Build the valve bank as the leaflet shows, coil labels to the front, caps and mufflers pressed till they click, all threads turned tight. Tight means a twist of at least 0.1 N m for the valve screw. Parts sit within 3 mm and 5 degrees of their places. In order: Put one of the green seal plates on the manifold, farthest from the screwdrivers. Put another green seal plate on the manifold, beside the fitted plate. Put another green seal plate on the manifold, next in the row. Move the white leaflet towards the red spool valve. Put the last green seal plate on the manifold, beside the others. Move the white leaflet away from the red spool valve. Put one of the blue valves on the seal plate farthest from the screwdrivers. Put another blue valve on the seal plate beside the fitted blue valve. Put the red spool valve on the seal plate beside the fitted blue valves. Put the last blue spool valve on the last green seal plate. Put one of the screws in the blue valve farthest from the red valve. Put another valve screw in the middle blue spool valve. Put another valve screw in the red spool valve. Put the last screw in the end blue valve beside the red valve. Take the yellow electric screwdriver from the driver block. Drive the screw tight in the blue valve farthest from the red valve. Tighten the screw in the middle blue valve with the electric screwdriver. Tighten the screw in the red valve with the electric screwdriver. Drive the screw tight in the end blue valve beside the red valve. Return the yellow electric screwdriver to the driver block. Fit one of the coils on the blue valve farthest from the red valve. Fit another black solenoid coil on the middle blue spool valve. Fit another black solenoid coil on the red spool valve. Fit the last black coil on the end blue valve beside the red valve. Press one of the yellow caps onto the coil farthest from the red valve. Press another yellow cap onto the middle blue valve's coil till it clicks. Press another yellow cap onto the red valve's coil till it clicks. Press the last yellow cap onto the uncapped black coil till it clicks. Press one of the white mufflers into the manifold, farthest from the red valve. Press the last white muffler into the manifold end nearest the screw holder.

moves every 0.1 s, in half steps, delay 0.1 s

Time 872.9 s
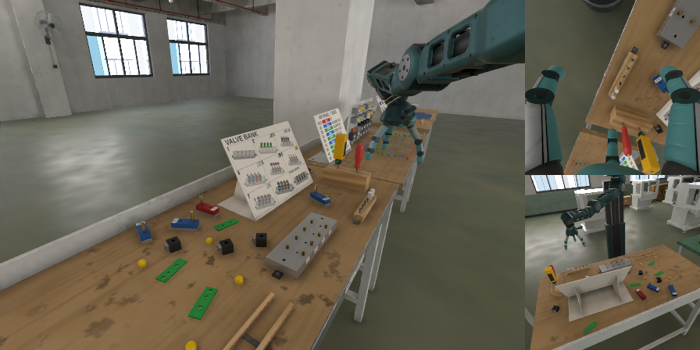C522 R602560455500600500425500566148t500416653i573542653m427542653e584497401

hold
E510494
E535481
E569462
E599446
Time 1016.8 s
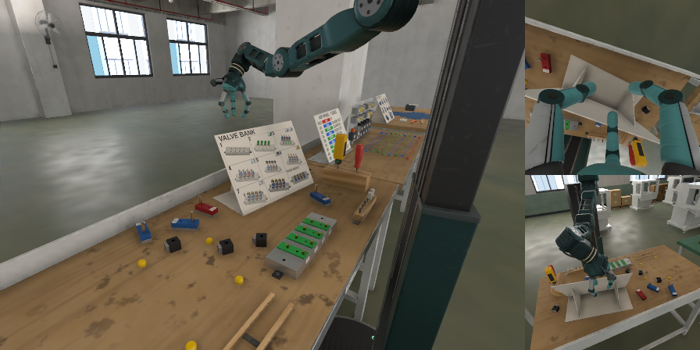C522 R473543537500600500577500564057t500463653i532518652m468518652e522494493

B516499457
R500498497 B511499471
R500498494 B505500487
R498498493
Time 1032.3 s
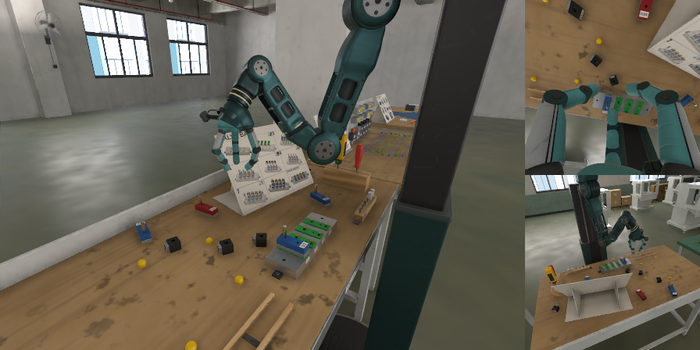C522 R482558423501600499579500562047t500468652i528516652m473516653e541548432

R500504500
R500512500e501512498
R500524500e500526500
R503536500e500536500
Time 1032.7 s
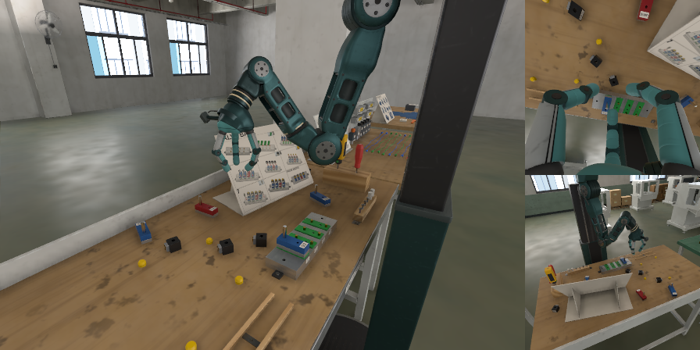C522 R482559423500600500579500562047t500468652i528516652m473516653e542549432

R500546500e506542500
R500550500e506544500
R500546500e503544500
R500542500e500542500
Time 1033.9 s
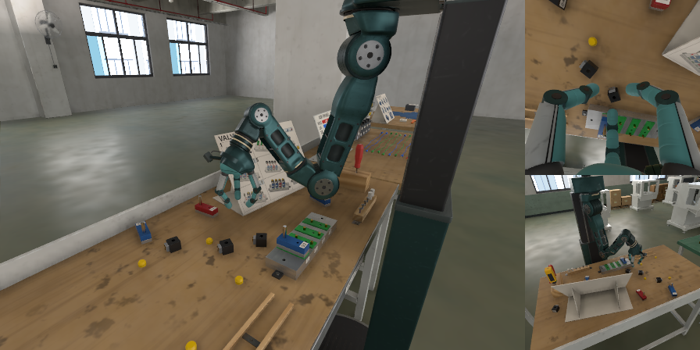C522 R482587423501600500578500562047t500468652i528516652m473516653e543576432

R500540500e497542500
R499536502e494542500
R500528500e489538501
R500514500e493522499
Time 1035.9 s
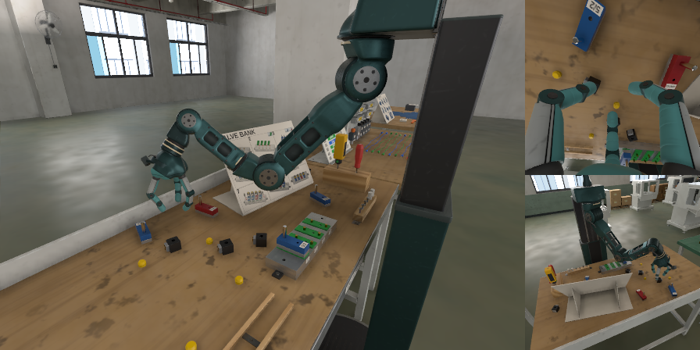C522 R432591427502600500583499556057t500463652i531518653m468519653e504569434

R389520511500502503500
R416528510
R445534506500502506500
R475532502
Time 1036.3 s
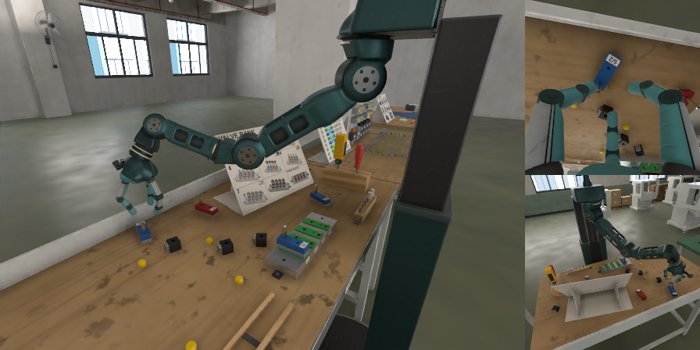C522 R411596429502600500583498555057t500463652i531518653m468519653e490553435

R492522501
R500512500
hold
hold
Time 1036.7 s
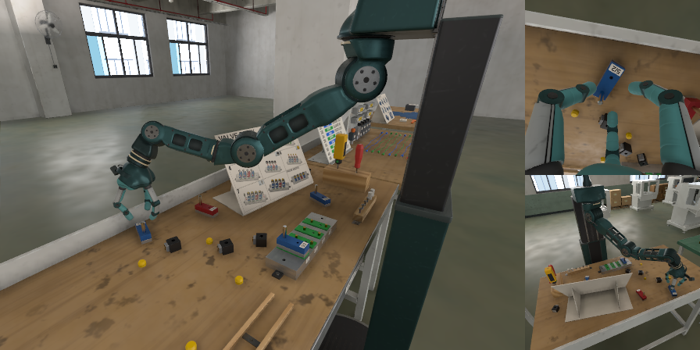C522 R409600429500600500584500555057t500463652i531518653m468519653e489551435

R500502500
hold
hold
hold
R502512501
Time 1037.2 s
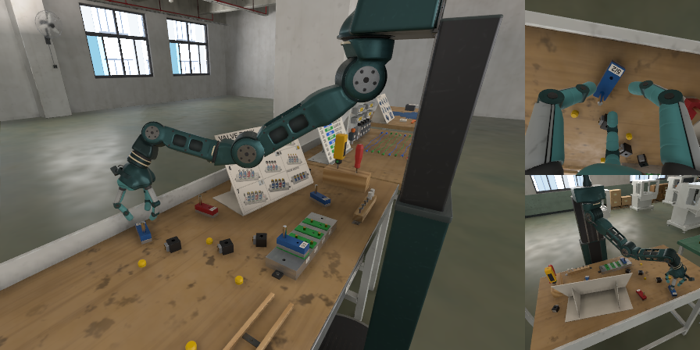C522 R409600429500600500584500555057t500463652i531518653m468519653e489552435

R502526501
R502536501
R500536500
R500538500
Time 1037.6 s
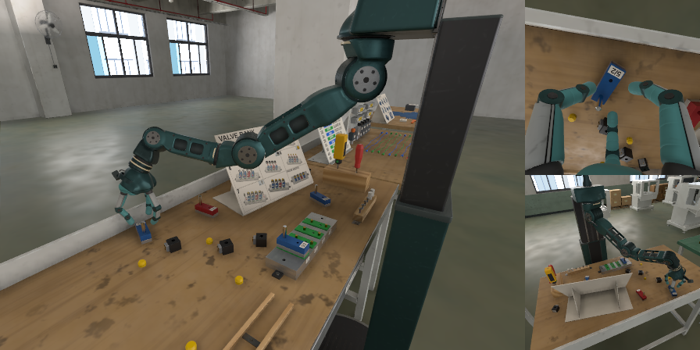C522 R410605429500600500584500555057t500463652i531518653m468519653e490553435

R500536500500500500500
R500530500
R500520500
hold
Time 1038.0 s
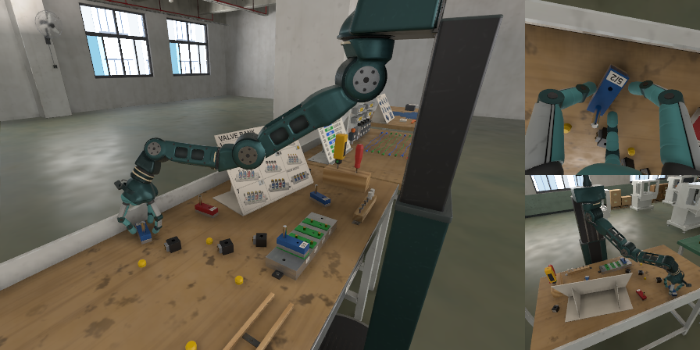C522 R410612429500600500584500555057t500463652i531518653m468519653e490553435

hold
hold
R500500500
hold
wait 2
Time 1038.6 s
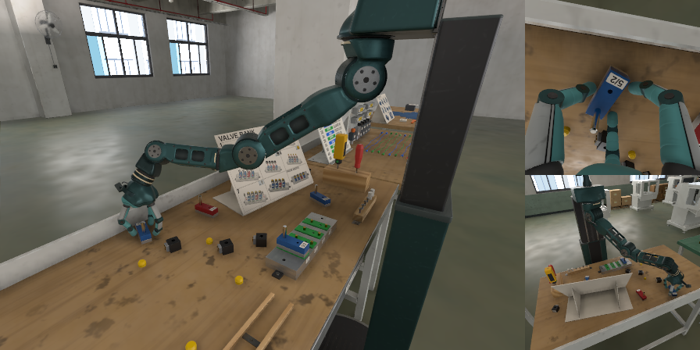C522 R410614429500600500584500555057t500463652i531518653m468519653e490553435

Rt500505500i496497500m505497500
hold
Rt500505500i496497500m505497500
Rt500499500i496497500m505497500
Rt500499500i496497500m505497500
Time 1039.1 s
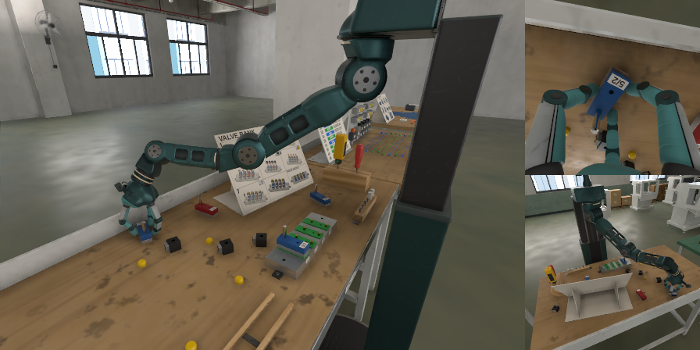C522 R409614429500600500584500555046t500468653i527516652m473516653e490553435

Ri496497500m505497500
Ri496497500m505497500
Ri496497500m505497500
Ri495497500m505497500
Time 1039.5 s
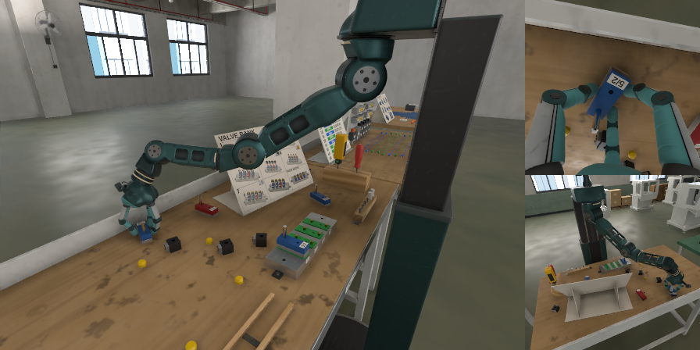C522 R410614429500600500584500555039t500467653i522513653m478512653e490553435

Ri495497500m501499500
Ri495497500
Ri495497500
Ri498499499m502499499
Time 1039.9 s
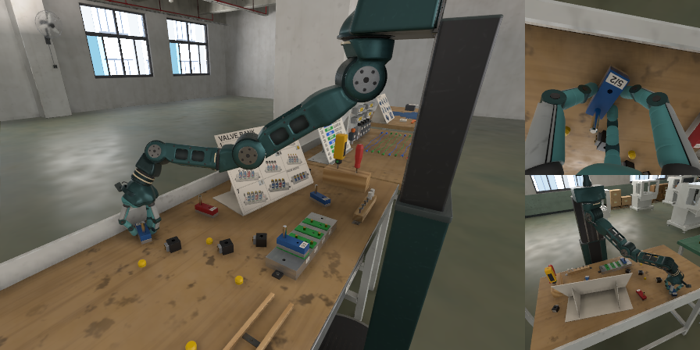C522 R410614429500600500584500555035t500466653i518510653m480511653e490553435

Rt500505499i495497497m507496497
Rt500509497i491494494m511494495
Rt500512496i488493493m512493494
Ri490494495m509494496
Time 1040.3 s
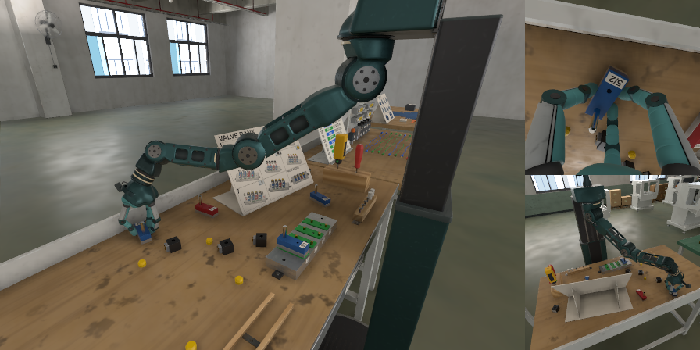C522 R410614429500600500584500555028t500466653i514508651m485509651e490553435

Ri493495497m507496497
Ri494495497m505496497
Ri494495497m505496497
Ri495495497m505495497
R502488501500498500500i495494497m505495497
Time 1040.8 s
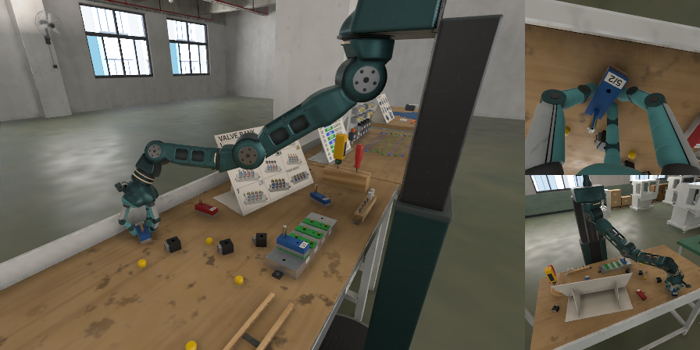C522 R410614429500600500584500555027t500466653i513508651m486508651e490553435

R503468505500494500500i495494497m504495497
R512452529502472501500i495494497m504495497
R529448561505438504500i496493497m504494497
R541456584506414505500i496493497m504494497
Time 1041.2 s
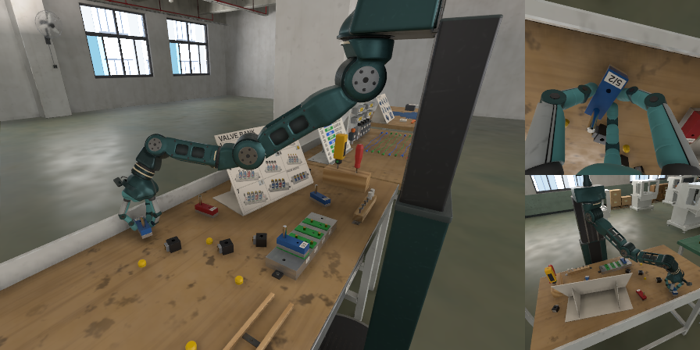C522 R411608432500600501578500562027t500466653i513508651m486508650e491553437

R546474594506404505500i496493497m503494498
R545492595507402504500i496493497m503494498
R545506593509402502500i497493497m503493498
R539518577507418501500i497492498m503493498
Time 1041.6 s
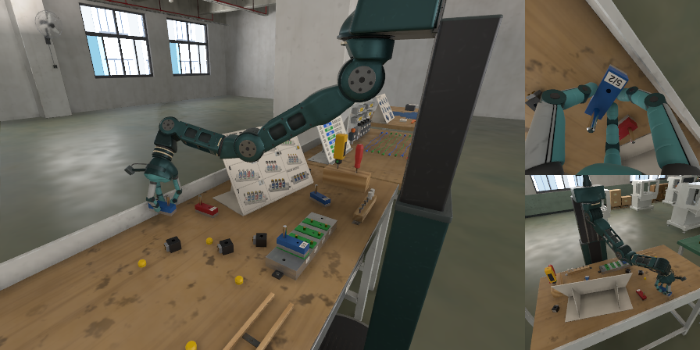C522 R420602451493600504522497597027t500466653i513508651m486508651e491551449

R529528556506442500500i497492498m503493498
R517526530503466500500i497492498m503493498
R508512512i497492497m502493497
Ri498492497m502493497
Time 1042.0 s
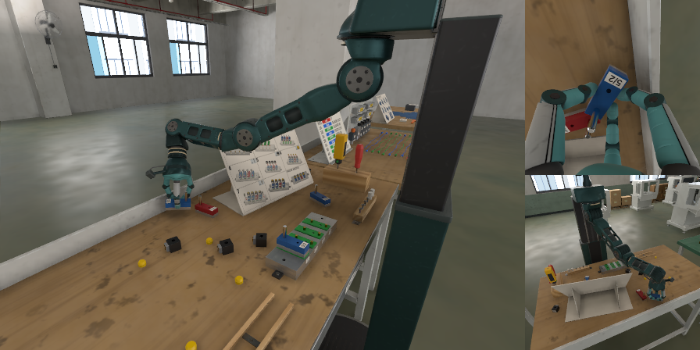C522 R426607463490599504477493597027t500466653i513508651m486508651e490546456

R500498500t500513496i498492497m502493497
Ri498492497m501493498
Ri498492498m501492498
R500496500i498492498m501492498
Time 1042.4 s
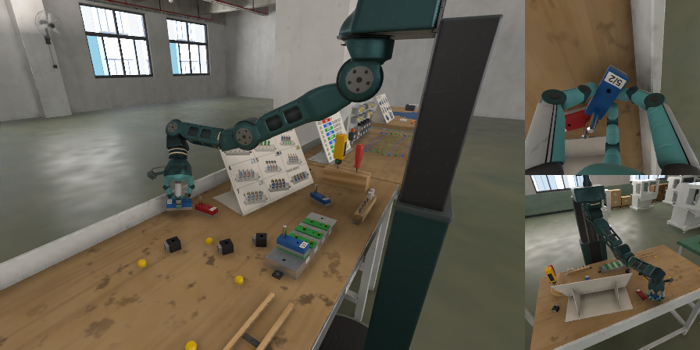C522 R426607464490599505476493597027t500466653i513508651m486508651e490545456

R501488498i498492498m501492498e500490500
R501474498i498492497m501492498e500476500
R500462500i498492497m501492498e500462500
R500452500i498492497m501492498e500460500
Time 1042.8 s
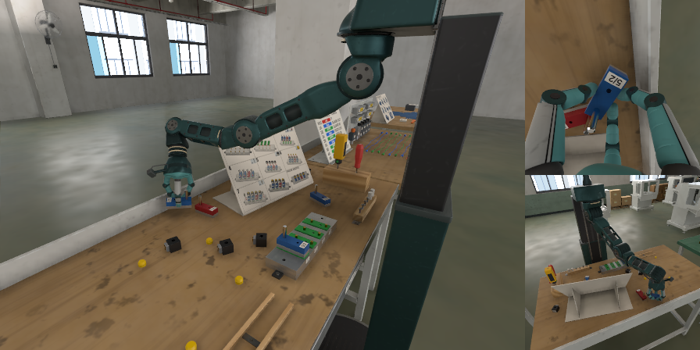C522 R426605464490599505476493597027t500466653i513508651m486508651e490543456

R502448501i498492498m501492498e500462500
R502452501i498492498m501492498e501462498
R500458500i498492498m501492498e500460500
R500462500i498492497m501492498e498460499
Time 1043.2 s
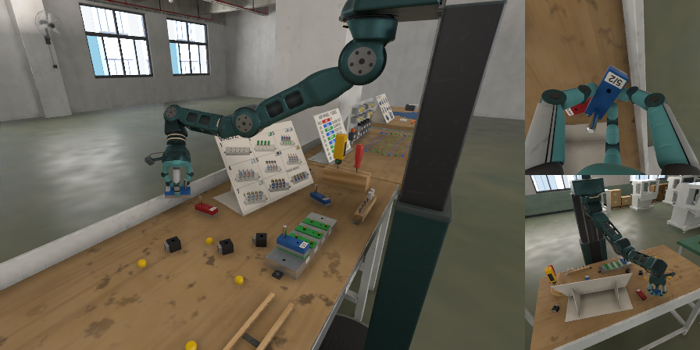C522 R426594464490599505477493597027t500466653i513508651m486508651e490534456

R501464498i498492497m501493498e500460500
R501458498i498492497m501493498e500458500
R500456500i498492498m501492498e500456500
R500456500i498492498m501492498e500458500
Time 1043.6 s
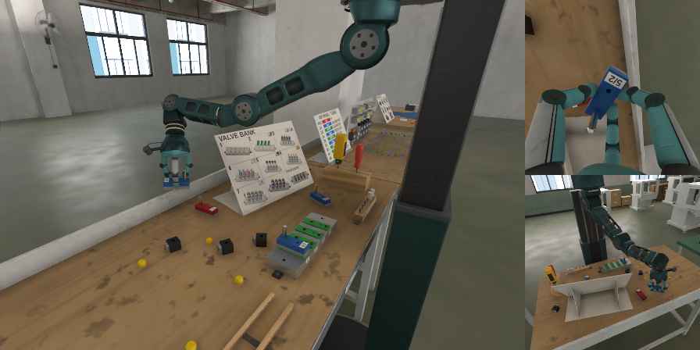C522 R426586464490599505477493597027t500466653i513508651m486508651e490526456

R500458500i498492498m501492498e500458500
R500458500i498492497m501492498e500458500
R500458500i498492497m501492498e500460500
R502462501i498492498m501492499e500460500
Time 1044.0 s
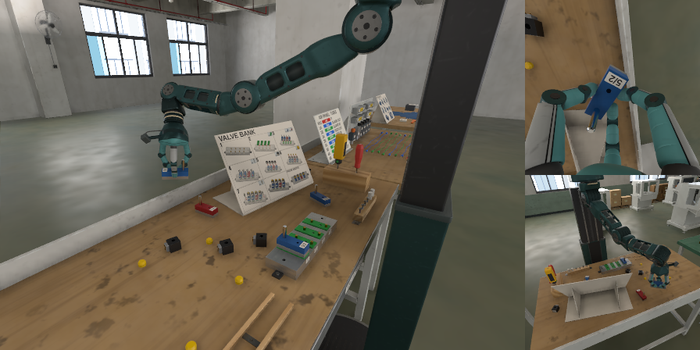C522 R426577464490599505477493597027t500466653i513508651m486508651e490517456

R502462501i498492498m501492498e500460500
R500464500i498492498m501492498e500460500
R500474500i498492498m502492498e498462499
R501488498i498492498m501492498e500478500
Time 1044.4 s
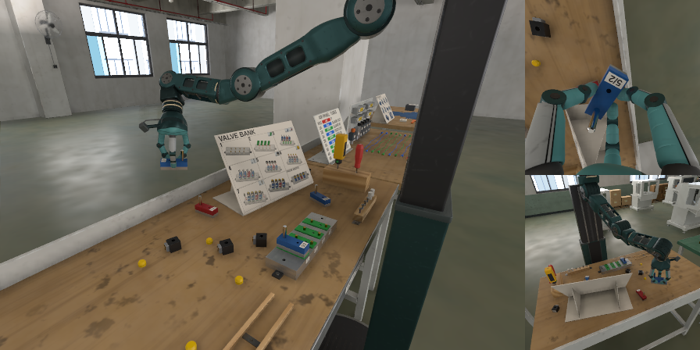C522 R426568464490599505477493597027t500466653i513508651m486508651e490508456

Ri498492498m501492498
Ri498492498m501492498
Ri498492498m501492498
Ri498492498m501492498
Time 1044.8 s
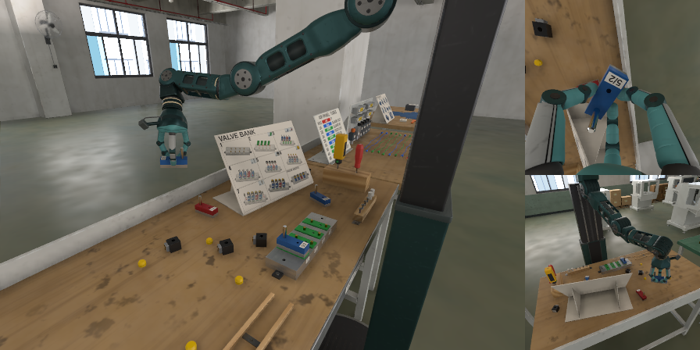C522 R426567463490599505477493597027t500466653i513508651m486508651e490505456

Ri498492497m501492497
Ri498492497m501492498 B496500500
Ri498492497m501492498 B487500501
Ri498492498m501492498 B475500501
Ri498492498m501492498 B464500501
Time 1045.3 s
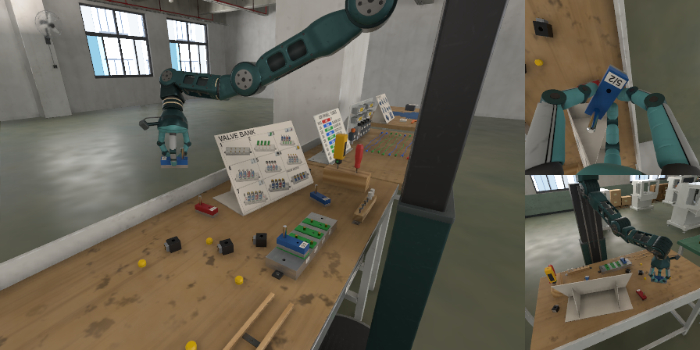C522 R427568463490599504477494597027t500466653i513508651m486508651e492505455

Ri498492498m501492498 B454500501
Ri498492498m501492498 B446500502
Ri498492498m501492498 B440500502
Ri498492497m501492498 B436500501
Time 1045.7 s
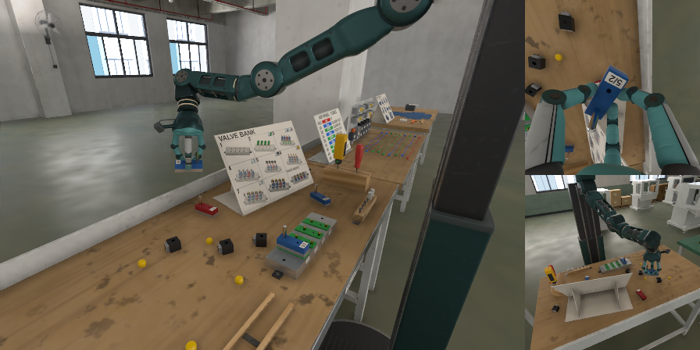C522 R443567452490599504476493597027t500466653i513508651m486508651e507505445

Ri498492497m501492498 B434500501
Ri498492497m501492498 B434500501
Ri498492498m501492498 B436500501
Ri498492498m501492498 B439500501
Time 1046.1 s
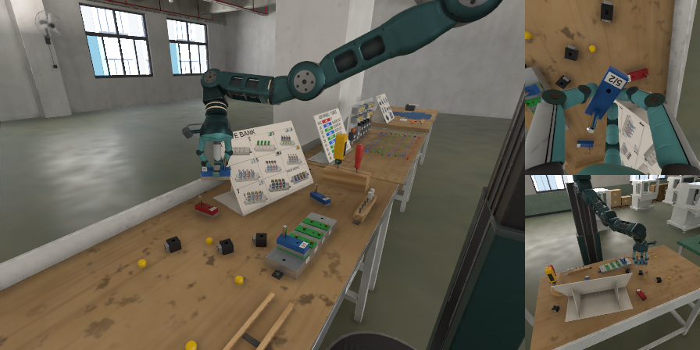C522 R467567436490599504476493597027t500466653i513508651m486508651e531505429

Ri498492498m501492498 B445500501
Ri498492498m501492498 B452500500
Ri498492498m501492498 B461500500
Ri498492497m501492498 B471500500
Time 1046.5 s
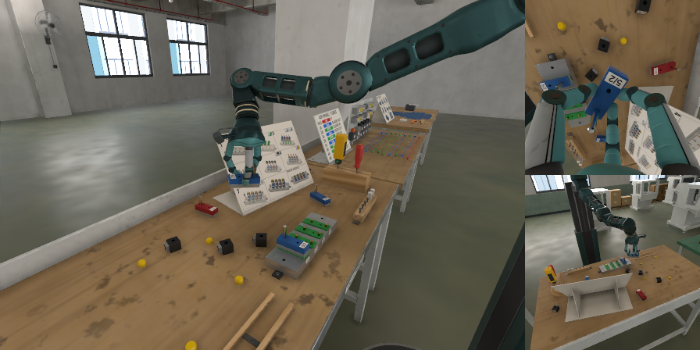C522 R488567423490599505476493597027t500466653i513508651m486508651e551505416

Ri498492497m501492498 B482500500
Ri498492497m501492498
Ri498492498m501492498
Ri498492498m501492498
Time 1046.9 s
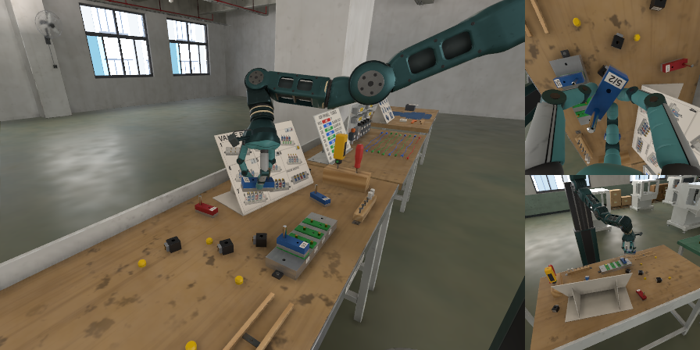C522 R495567418490599505476493597027t500466653i513508651m486508651e559505411

Ri498492498m501492498
Ri498492498m501492498
Ri498492498m501492498
Ri498492497m501492498
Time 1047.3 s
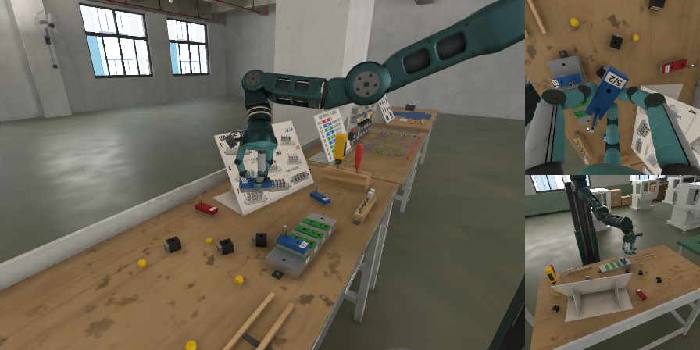C522 R494567419490599504476493597027t500466653i513508651m486508651e558505412

Ri498492497m501492498
Ri498492497m501492498
Ri498492498m501492498
R500498500i498492498m501492498
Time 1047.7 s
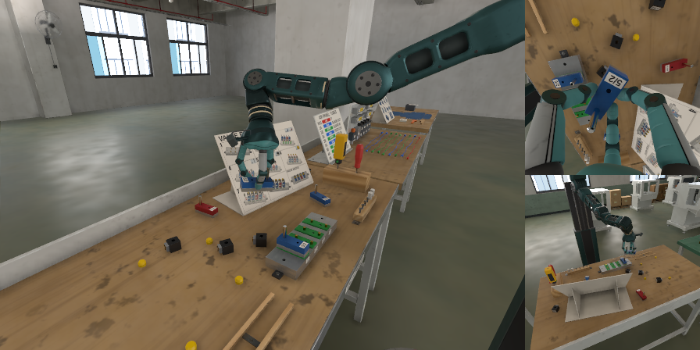C522 R495567419490599504476493597027t500466653i513508651m486508651e558505412

R504490498500498506500i498492498m501492498
R508484496504496514500i498492498m501492498
R514486496509498523500i498492498m501492498
R517492496510500532500i498492497m501492498
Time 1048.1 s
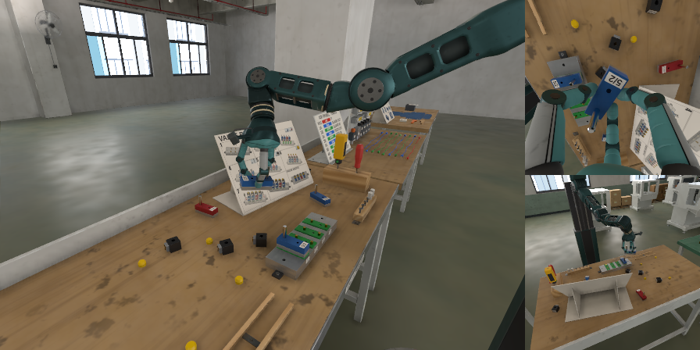C522 R495565419485599505475491596027t500466653i513508651m486508651e561510411

R521494494514494539500i498492497m501492498
R528496492525476545500i498492497m501492498
R537498487538460548500i498492498m501492498
R540502487552444541500i498492498m501492498
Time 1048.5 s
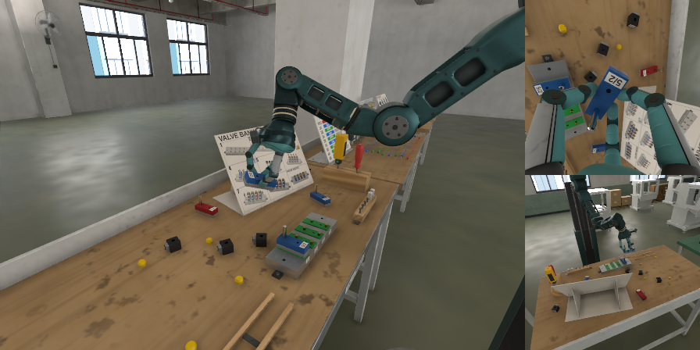C522 R499564418458589515473472592027t500466653i513508651m486508651e577529405

R539506488561434531500i498492498m501492498
R534508487566430514500i498492498m501492498
R530512489568428503500i498492498m501492498
R526514491567428492500i498492498m501492498
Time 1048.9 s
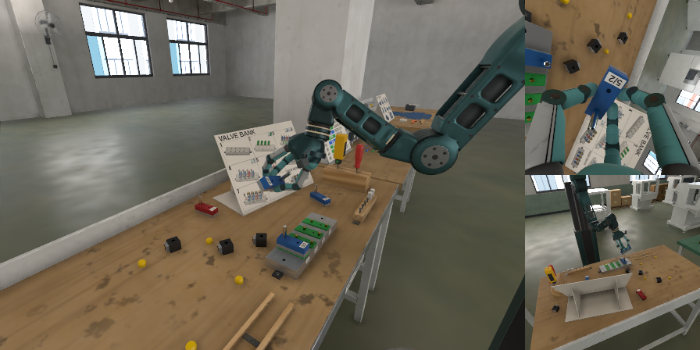C522 R507565415430568521449432552027t500466653i513508651m486508651e595542396

R526516491568428482500i498492497m501492498
R528516489566428472500i498492497m501492498
R529520491561430465500i498492497m501492498
R529524491555430457500i498492498m501492498
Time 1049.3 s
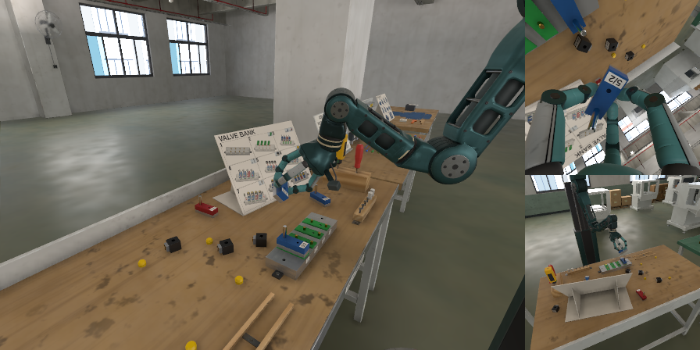C522 R512568413428568515431430481027t500466653i513508651m486508651e601544391

R529532491548432446500i498492498m501492498
R530546489536436436500i498492498m501492498
R532562487523442430500i498492498m501492498
R526574491507460433500i498492498m501492498
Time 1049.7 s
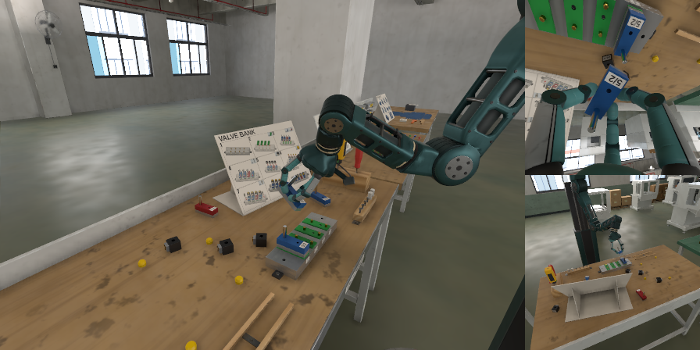C522 R520576411452587510436473428027t500466653i513508651m486508651e598543389

R519584493496480439500i498492497m501492498
R512576495492496451500i498492497m501492498
R507560498494506466500i498492497m501492498
R503542500497510482500i498492498m501492498
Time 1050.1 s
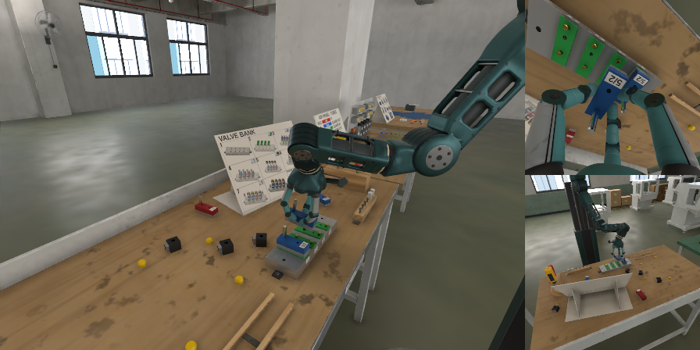C522 R525594409494600504446500416027t500466653i513508651m486508651e585537389

R503526500498506493500i498492498m501492498
R503512500500502497500i498492498m501492498
R503504500i498492498m501492498
Ri498492498m501492498
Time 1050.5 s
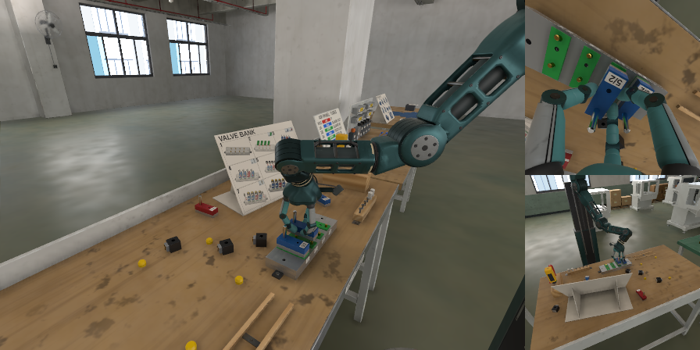C522 R526600409503600502442504419027t500466653i513508651m486508651e579533389

Ri498492497m501492498
Ri498492497m501492498
Ri498492497m501492498
Ri498492498m501492498
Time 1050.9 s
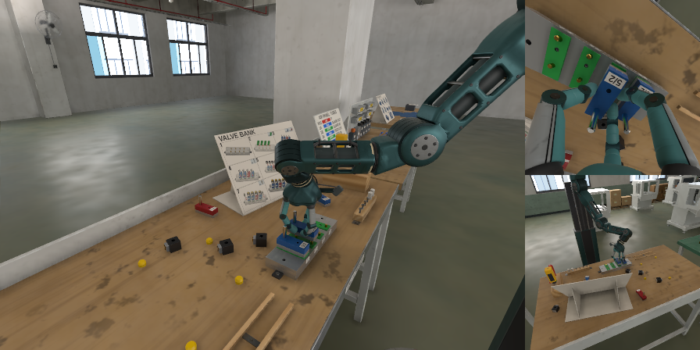C522 R526601409503600503442504419027t500466653i513508651m486508651e579533389

Ri498492498m501492498
Ri498492498m501492498
Ri498492498m501492498
Ri498492498m501492498
R500500500499502502500i498492497m501492498
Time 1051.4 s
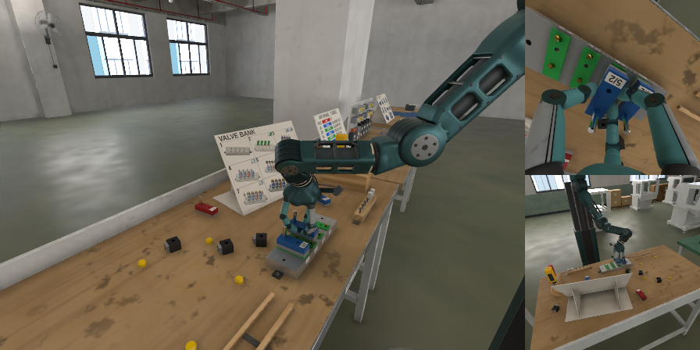C522 R526600409503600503442504419027t500466653i513508651m486508651e579533389

R498502499500502503500i498492497m501492498
R498504499i498492497m501492498
R500506497502500501500i498492498m501492498
R500508500i498492498m501492498
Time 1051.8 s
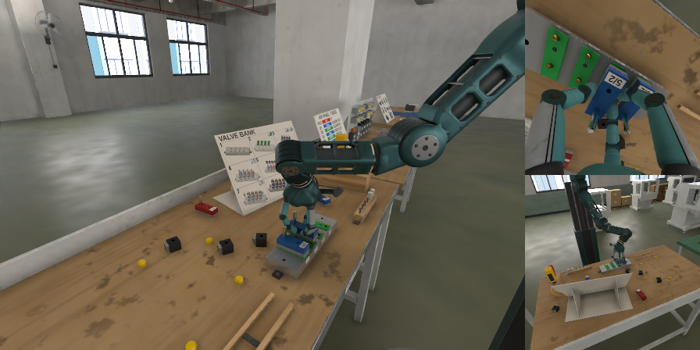C522 R526601409502600503441503419027t500466653i513508651m486508651e579533389

R500510500i498492498m501492498
R500510500i498492498m501492498
R500510500i498492498m501492498
R500510500i498492498m501492498
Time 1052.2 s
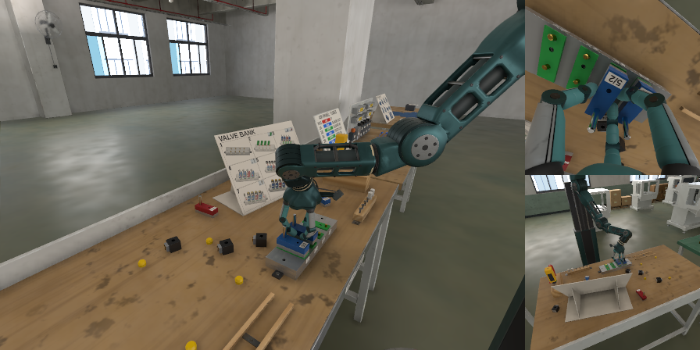C522 R526603408502600503441503419027t500466653i513508651m486508651e579533389

R500510500i498492497m501492498
R502506501i498492497m501492498
Ri498492497m501492498
Ri498492498m501492498
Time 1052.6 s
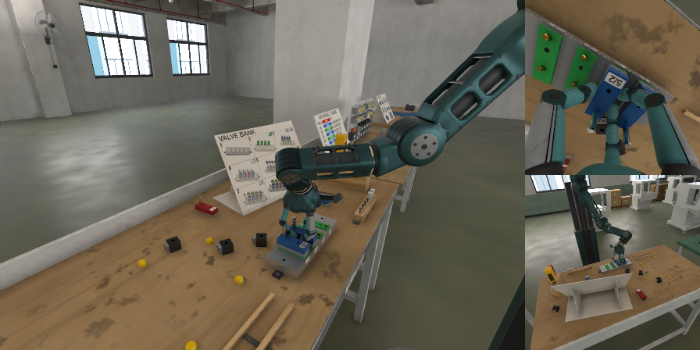C522 R526605408501600503441503419027t500466653i513508651m486508651e579533389

Ri498492498m501492498
Ri498492498m501492498
Ri498492498m501492498
Ri498492498m501492498
R500502500t500506498i499496499m501496499
Rt500499500i500500499m501500500
Ri501501500m499501500
Rt500499500i502501500m498501500
Rt500499500i503501501m497501500
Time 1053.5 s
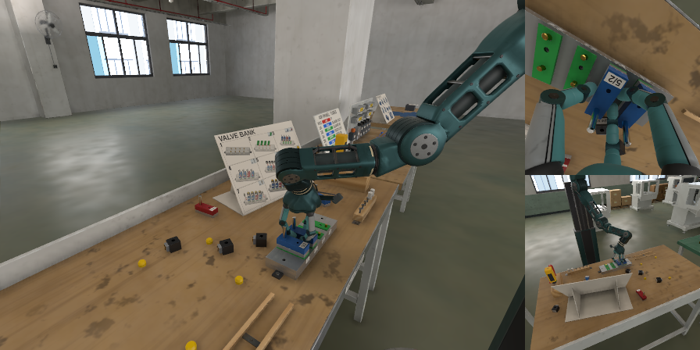C522 R526605408501600503441503419029t500464653i514508651m485508651e579533389

Rt500498500i503502500m497502500
Rt500497500i504502501m497502500
Rt500499500i505503501m497502500
Rt500501500
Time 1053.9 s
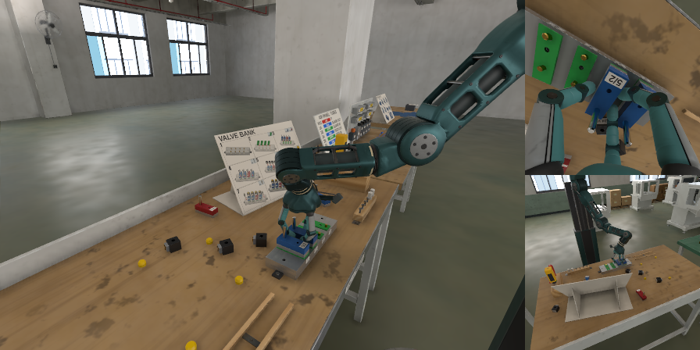C522 R526605408501600503441503419034t500462653i515509651m483510651e579533389

Rt500503500
R502500501t500504500i504502501m498501501
R503500505t500505500
R505488507t500504500i503502501
R505468504
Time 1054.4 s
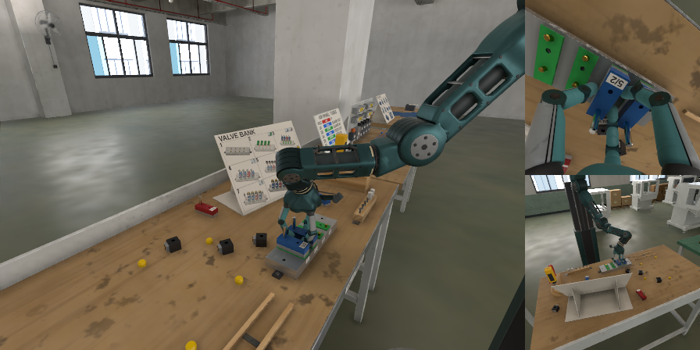C522 R526605409501600503441503419036t500467653i519511651m480512651e579533390

R505458494501502511500m501499500
R509462477500506531500i499499499m502499499
R517468462498510543500i503502500m496502500
R524474441489528553500i506504501m493504501
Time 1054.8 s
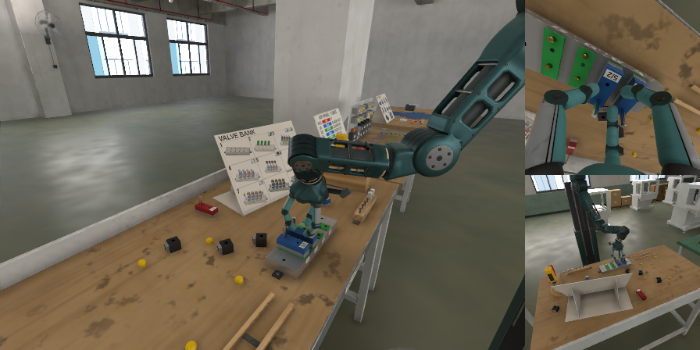C522 R527597406487599503439494421035t500468653i520512651m481511651e587539389

R527482425477548561500
R528488421465562554500
R525492424454570539500i502501500
R521498426445574524500
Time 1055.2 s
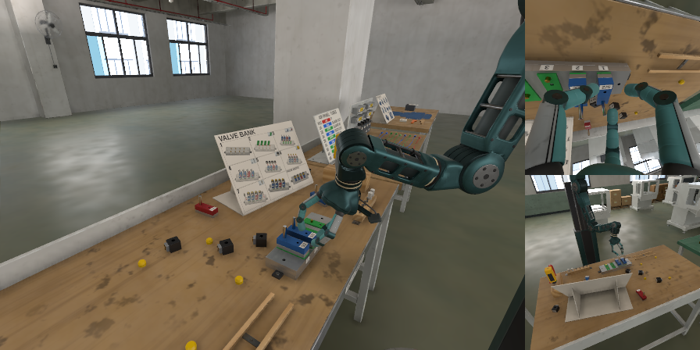C522 R532593391449586498425455452045t500468653i526515653m474515652e610547386

R518500429443576512500
R518502426443576496500
R520504420445574482500
R521508413452570467500
